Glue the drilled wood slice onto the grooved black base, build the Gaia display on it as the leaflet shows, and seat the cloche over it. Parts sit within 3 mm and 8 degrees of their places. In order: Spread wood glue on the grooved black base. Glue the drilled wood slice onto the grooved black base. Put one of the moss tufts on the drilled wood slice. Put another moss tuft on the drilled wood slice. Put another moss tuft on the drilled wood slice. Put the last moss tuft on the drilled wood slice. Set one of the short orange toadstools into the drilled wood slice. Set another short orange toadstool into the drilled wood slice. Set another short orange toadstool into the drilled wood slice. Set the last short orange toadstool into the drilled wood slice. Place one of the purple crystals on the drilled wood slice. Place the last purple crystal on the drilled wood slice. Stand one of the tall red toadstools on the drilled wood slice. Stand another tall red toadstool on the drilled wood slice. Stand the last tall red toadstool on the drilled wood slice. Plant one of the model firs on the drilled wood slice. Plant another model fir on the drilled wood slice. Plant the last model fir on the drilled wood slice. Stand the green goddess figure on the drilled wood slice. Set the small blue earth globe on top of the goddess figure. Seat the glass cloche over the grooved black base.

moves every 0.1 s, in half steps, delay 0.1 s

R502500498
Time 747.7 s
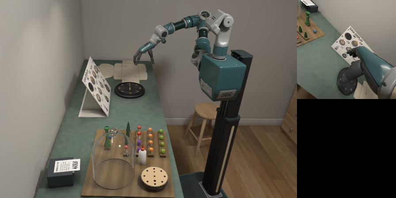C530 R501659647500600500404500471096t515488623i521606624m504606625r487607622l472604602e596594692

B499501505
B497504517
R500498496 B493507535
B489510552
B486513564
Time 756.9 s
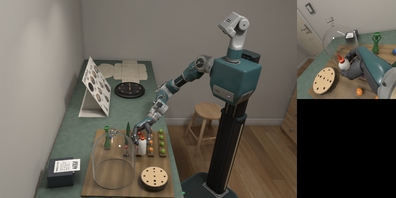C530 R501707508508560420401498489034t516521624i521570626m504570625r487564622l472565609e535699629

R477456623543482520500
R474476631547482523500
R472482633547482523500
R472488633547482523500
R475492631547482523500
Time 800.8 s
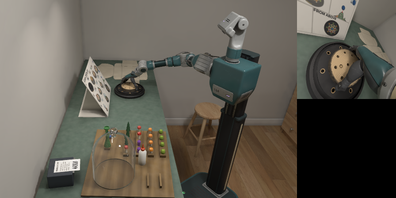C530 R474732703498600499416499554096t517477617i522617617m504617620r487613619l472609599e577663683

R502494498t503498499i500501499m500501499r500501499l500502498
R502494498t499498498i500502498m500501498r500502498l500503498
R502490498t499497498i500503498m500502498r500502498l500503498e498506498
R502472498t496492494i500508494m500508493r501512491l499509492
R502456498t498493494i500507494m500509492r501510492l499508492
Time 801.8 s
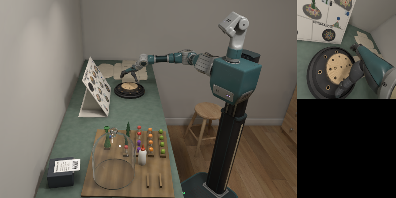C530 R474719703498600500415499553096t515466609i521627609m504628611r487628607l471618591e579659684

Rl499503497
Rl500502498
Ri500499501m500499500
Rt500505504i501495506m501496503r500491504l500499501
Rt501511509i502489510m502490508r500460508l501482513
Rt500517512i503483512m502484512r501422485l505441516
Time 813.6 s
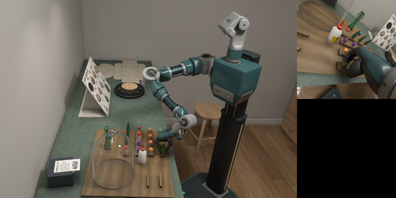C530 R531728519500600500404500529018t515531624i524564625m506563625r490540562l479539555e511651572

R463436558500508500500e474450571
R445448585500514500500i500497499r500500497l500501498e472458603
R434466604500516500500e477468625
R433478614502518500500e486478631
R435486616502518500500r499501499l500501499e496480636
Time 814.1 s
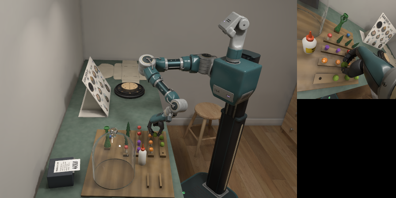C530 R518716538500600500408500538018t515530624i524563625m506563626r491540558l479540553e505641592

R439488617500518500500e510484639
R443492619500518500500e522490639
R447494623502518500500r500502499e532496640
R449496625502518500500
R451498625500518502500
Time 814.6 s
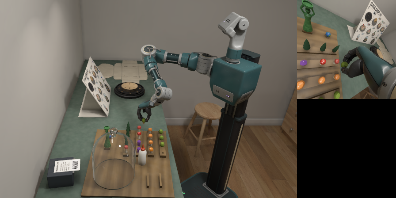C530 R502714568501600500415501552018t515530624i524563625m506563626r490542557l479541552e508638627

R453502626500518502500
R453500626500518502500
R453500626502516500500
R453502626502516500500
R453502626502518502500e582514579
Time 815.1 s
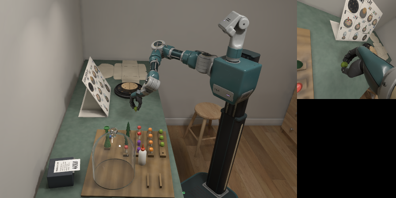C530 R489714600501600500423501564018t515530624i524563625m506563626r490543557l479541552e525639658

R455504626500518502500e580516567
R457504626500518502500e577516556
R457504628500518500500e564510544
R457506628500518500500e554510533
R457506628502518502500e547510527
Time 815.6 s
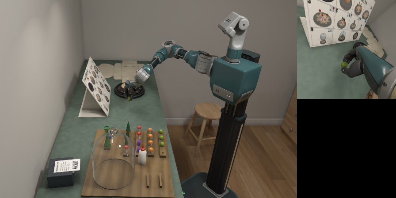C530 R477716632501600500434501575018t515530624i524563625m506563626r490543557l479541552e543642674

R459506628502518502500e537508520
R461506628502518502500e527506514
R461504628500518502500
R459504628500518502500
R459504628502518502500
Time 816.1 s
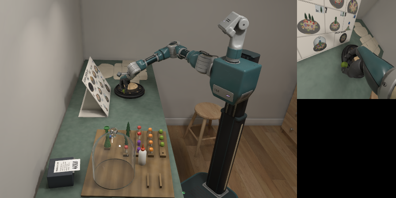C530 R466717665501600500447501585018t515530624i524563625m506563626r490543557l479541552e552644679

R461506628502518500500
R463508622502516500500e473500484
R468512610500514502500
R473518587502512502500
R483526559502508502500
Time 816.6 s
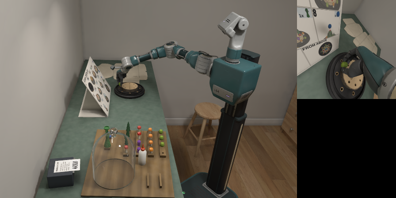C530 R457721696501600499459501591018t515530624i524563625m506563626r490543557l479541552e548644676

R490524529502506502500
R497512510
hold
hold
hold
hold
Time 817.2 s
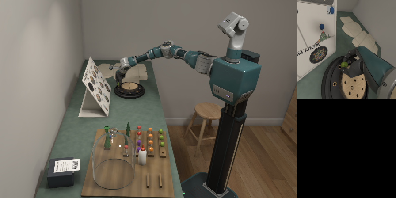C530 R454724702500600500463500593018t515530624i524563625m506563626r490543557l479541552e542643673

R504498496
R506496494
hold
R504498496
hold
hold
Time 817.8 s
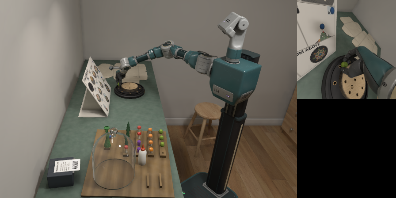C530 R455724702500600500463500593018t515530624i524563625m506563626r490543557l479541552e542643673

hold
R504502498500500498500
R502506496500500496500
R502510496
R502510496
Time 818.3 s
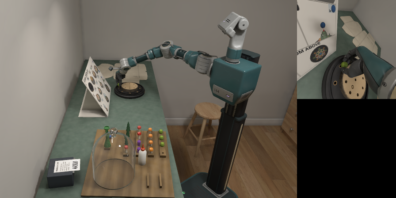C530 R454726701502600500462501593018t515530624i524563625m506563626r490543557l479541552e541643672

R506510500500500498500
R504508498e481494487
R504510498e481494487
R504510498e483496489
R504510498t501508498m500496498e485498489
